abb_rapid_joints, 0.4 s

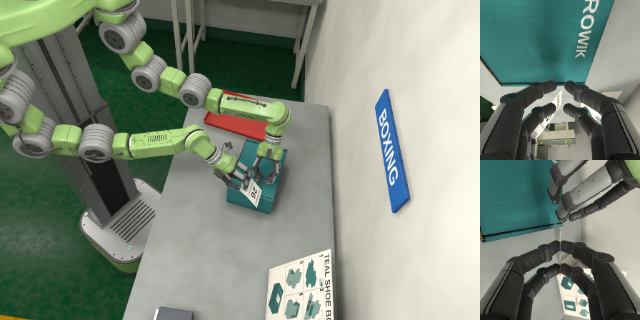R joints -41 2 63 34 1 -66 42, 618 175 1012, 67 26 -70, 65 24 72, 0, tips 19 -5 146, 18 7 146, -18 6 146, -18 -6 146. L joints 20 24 45 26 67 -113 -142, 650 260 972, 20 -45 -87, 94 33 4, 10, tips 19 13 146, 18 -12 146, -18 -13 147, -18 13 147. Torso joints 794. Base. Camera 926 -387 2014, -31 51 -80, 80 60 7
T_ROB_R: MoveAbsJ [-41.0,2.1,63.2,34.0,0.6,-66.2,42.3], vmax, fine, tool0;
T_ROB_R: g_MoveTo 0.0;
T_ROB_R: Set_thumb [18.6,-4.9,145.8];
T_ROB_R: Set_index [18.4,6.5,146.0];
T_ROB_R: Set_middle [-18.4,5.7,145.9];
T_ROB_R: Set_ring [-18.4,-6.1,145.6];
T_ROB_L: MoveAbsJ [19.8,24.3,45.0,25.8,67.2,-112.8,-142.1], vmax, fine, tool0;
T_ROB_L: g_MoveTo 9.8;
T_ROB_L: Set_thumb [18.5,13.3,146.4];
T_ROB_L: Set_index [18.4,-12.4,146.3];
T_ROB_L: Set_middle [-18.4,-13.0,146.6];
T_ROB_L: Set_ring [-18.4,12.8,146.6];
Set_torso [793.6];
Set_base [0.0,0.0,0.0];

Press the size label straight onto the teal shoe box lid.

T_ROB_R: MoveAbsJ [-40.7,2.1,63.2,34.0,0.9,-66.1,42.0], vmax, fine, tool0;
T_ROB_R: Set_thumb [18.4,4.2,140.9];
T_ROB_R: Set_index [18.4,-7.2,139.1];
T_ROB_R: Set_middle [-18.4,-7.6,139.1];
T_ROB_R: Set_ring [-19.4,4.1,141.4];
T_ROB_L: MoveAbsJ [19.6,24.6,44.6,25.7,67.0,-112.6,-142.1], vmax, fine, tool0;
T_ROB_L: Set_thumb [18.5,13.5,146.3];
T_ROB_L: Set_index [18.4,-12.8,146.5];
T_ROB_L: Set_middle [-18.4,-13.3,146.8];
T_ROB_L: Set_ring [-18.4,13.2,146.9];
Set_base [-25.5,83.8,-0.5];
